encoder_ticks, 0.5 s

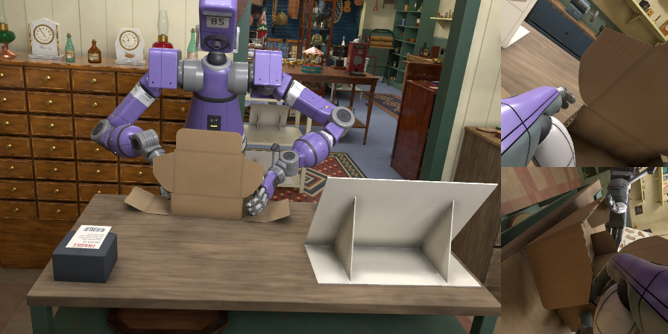R joints 30 43 -26 125 49 -51 -58, 450 -110 35, 63 1 -78, 6 100 6, 0, tips 16 36 106, 19 50 108, 6 46 61, -10 43 56. L joints 52 66 -67 118 154 9 -13, 440 96 64, 11 -94 -33, -97 -17 16, 96, tips 14 36 107, 21 -130 107, 4 -130 109, -13 -131 105. Torso joints 447. Base. Camera 1776 22 630, -94 7 -33, 5 100 7
2391,2532,1754,3470,2605,1467,1388,0,16,36,106,19,50,108,6,46,61,-10,43,56,2636,2800,1283,3394,3800,2155,1900,96,14,36,107,21,-130,107,4,-130,109,-13,-131,105,447,0,0,2048

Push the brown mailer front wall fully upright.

2390,2531,1752,3462,2607,1469,1384,0,22,54,96,24,35,95,6,45,63,-10,43,56,2454,2724,1506,3332,3722,2008,1954,96,15,36,107,21,-130,107,4,-130,108,-13,-131,104,447,0,0,2048
